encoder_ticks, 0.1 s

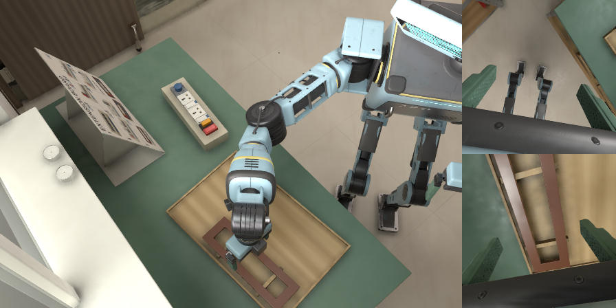R joints 118 43 -68 54 -104 104 -49, 638 -443 121, -1 0 -100, -84 54 0, 106. L joints 148 15 -88 91 -65 97 -102, 462 17 259, 0 0 -100, 0 -100 0, 110. Torso joints 338. Base. Camera 1002 -358 1204, -50 -16 -85, -23 97 -4
3389,2537,1273,2660,866,3231,1492,106,3728,2215,1042,3080,1311,3156,888,110,338,0,0,2048

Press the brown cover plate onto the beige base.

3378,2540,1273,2663,865,3220,1491,106,3728,2215,1042,3079,1311,3156,888,110,338,0,0,2048
